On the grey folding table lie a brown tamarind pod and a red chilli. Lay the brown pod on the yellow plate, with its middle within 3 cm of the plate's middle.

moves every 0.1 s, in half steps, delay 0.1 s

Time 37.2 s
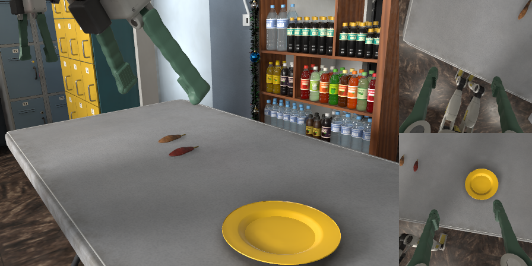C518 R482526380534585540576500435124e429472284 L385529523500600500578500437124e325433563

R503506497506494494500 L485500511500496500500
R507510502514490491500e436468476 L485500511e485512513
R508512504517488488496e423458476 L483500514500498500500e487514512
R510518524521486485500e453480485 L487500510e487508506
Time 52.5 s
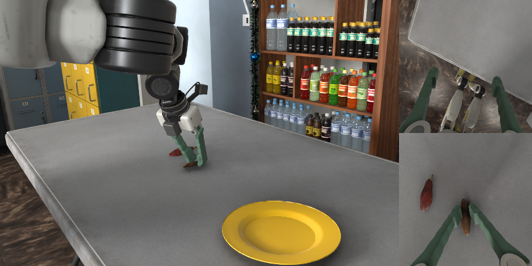C518 R493593480525590534581500441017e474507382 L380529527500600500579500439124e320436566

R499506498498500501492
R499504498
hold
hold
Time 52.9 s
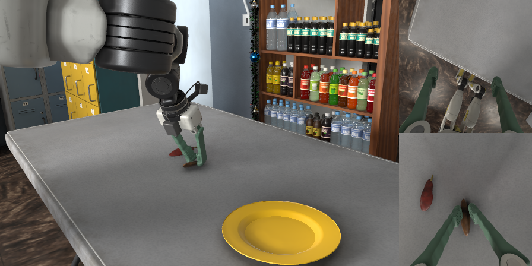C518 R493593481525591534580500441015e474507383 L380529527500600500579500439124e320436567

hold
R499508498500500500494
hold
hold
R499490498
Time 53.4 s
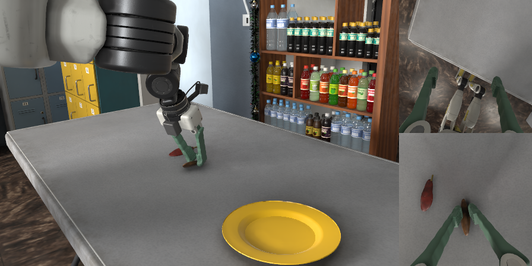C518 R493593480525591534580501441015e474507382 L380529527500600500579500439124e320436566

R501472496
R505456490
R513438475
R524442449e512462450
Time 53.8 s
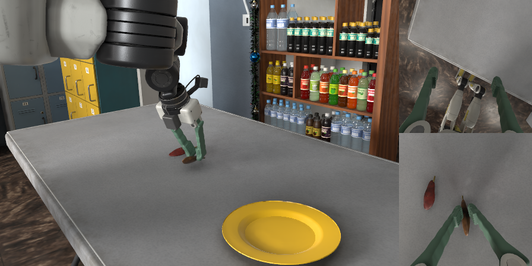C518 R493587479525591534581500441013e475504381 L380529527500600500579500439124e320436566

R534456427e511468427
R542476412e507482414
R544492405
R545498402
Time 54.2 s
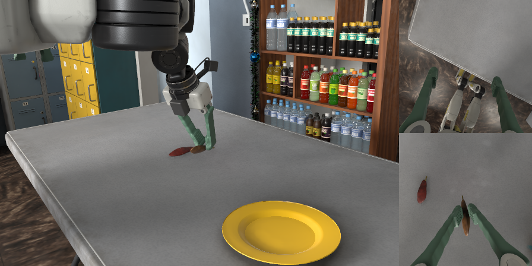C518 R500577464525591534580500441013e477497366 L380529527500600500579499439124e320436567

R543500403
R543500403
R544500405e484488415
R546500404
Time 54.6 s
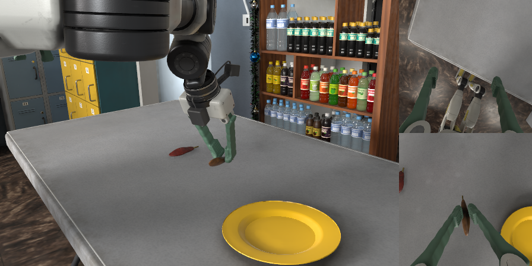C518 R509577442525591534581500441013e475498345 L380529527500600500579499439124e320436567

R545498402
R543500403
R543502403
R544506407
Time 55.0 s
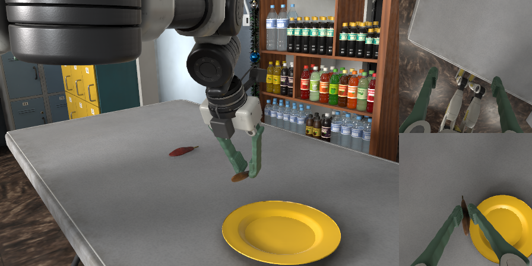C518 R519577420525591534581500441013e469496328 L380529527500600500579499439124e320437566

R542512412e477492453
R532524429499500498500
R524532449
R513534469
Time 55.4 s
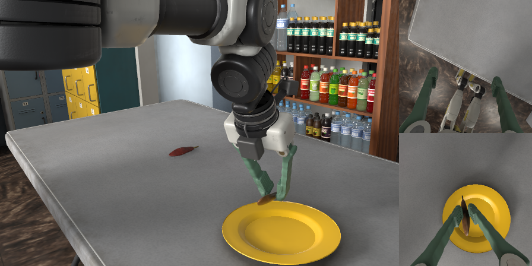C518 R527579401525591534581500441013e464496318 L380529527500600500579500439124e320436567

R505528488
R501516497
hold
hold
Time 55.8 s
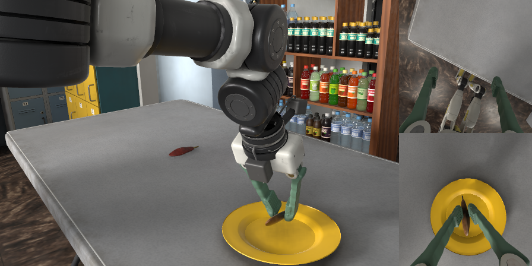C518 R529585397525591534581500441013e463498316 L380529527500600500579500439124e320436566

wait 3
R499506503
R499510503
R501512502
R502512499
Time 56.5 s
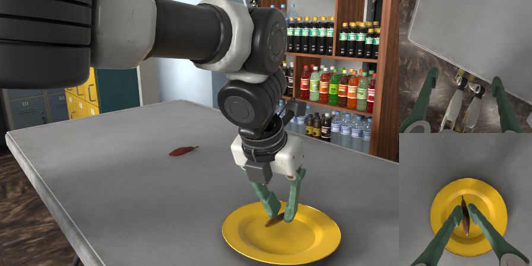C518 R529586397525591534581500441013e463498316 L380529527500600500579500439124e320436566

R500512500
R500510500
R500510500
R500510500
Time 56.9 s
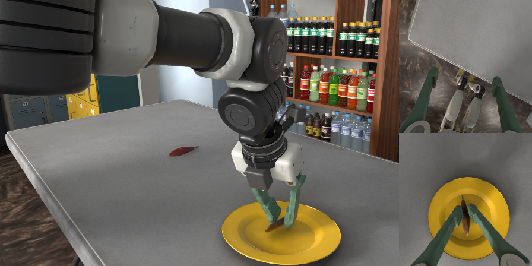C518 R529589398525591534581500441013e463499317 L380529527500600500579500439124e320436566

R500510500
R500508500
R500510500
R500512500
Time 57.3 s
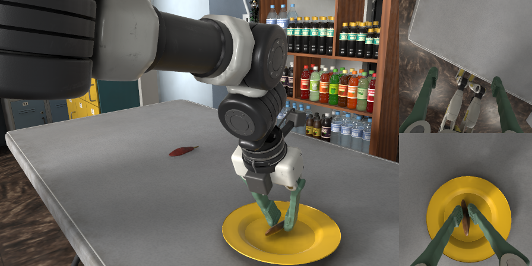C518 R529590398525591534581500441013e463500317 L380529527500600500579500439124e320436567

R500500500
hold
hold
hold
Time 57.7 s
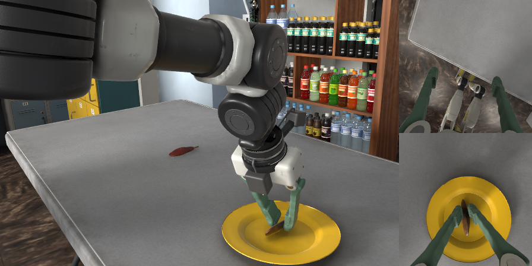C518 R529590398525591534581500441013e463500317 L380529527500600500579500439124e320436567

hold
hold
R502500499500500500532
hold
hold
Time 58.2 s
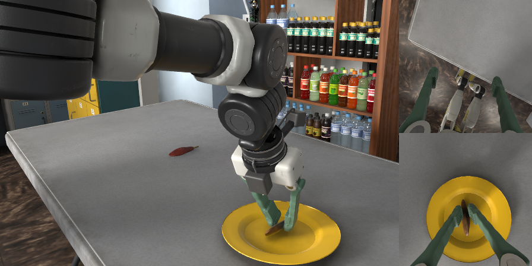C518 R529590398525591534581500441013e463500317 L380529527500600500579500439124e320436566

hold
hold
hold
R498496501
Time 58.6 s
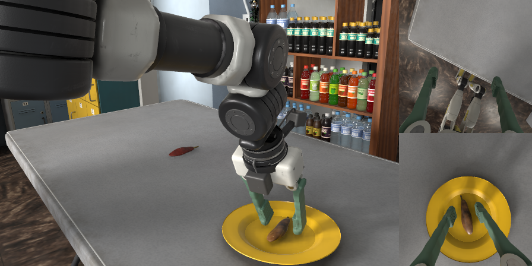C518 R529590398525591534581500441045e463500317 L380529527500600500579500439124e320436566

R497478499
R495456497500500500513
R487432498
R476416497500500500540
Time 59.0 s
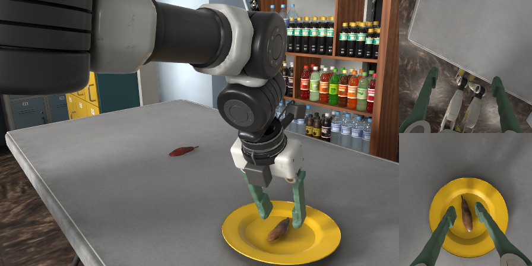C518 R528586397526591534581499441045e463498316 L380529527500600500579500439124e320436566

R464414492
R455420491499500503540
R448432489499500503540
R448446489501500502540
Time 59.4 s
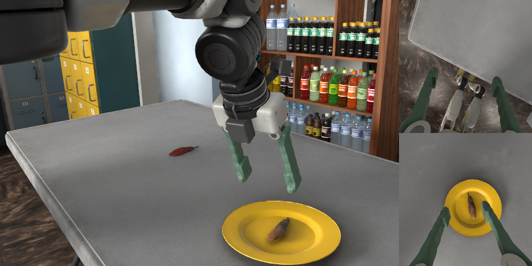C518 R521567396526591534580499441081e460493310 L380529527500600500579500439124e320436566

R460464492501498502529
R474480496
R487492500
hold
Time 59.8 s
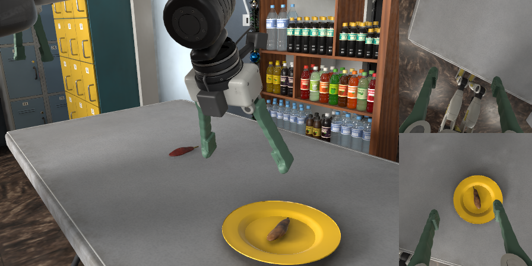C518 R512558394525590534581500441124e456490306 L380529527500600500579500439124e320436566

R500500500
hold
hold
hold
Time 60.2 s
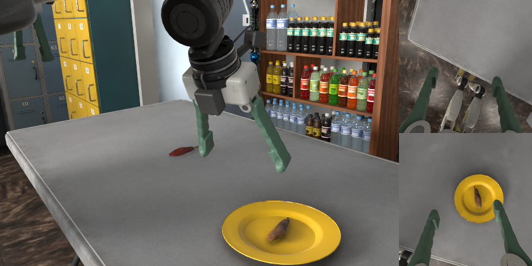C518 R512558394525591534581500441124e456490306 L380529527500600500579500439124e320436566

hold
hold
hold
hold
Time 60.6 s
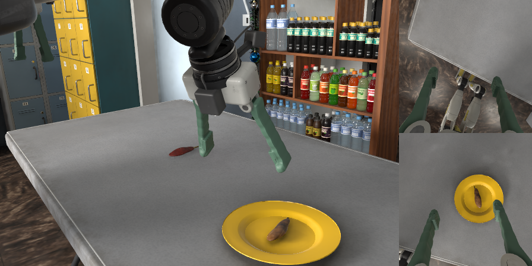C518 R512558394525591534581500441124e456490306 L380529527500600500579500439124e320436566

done
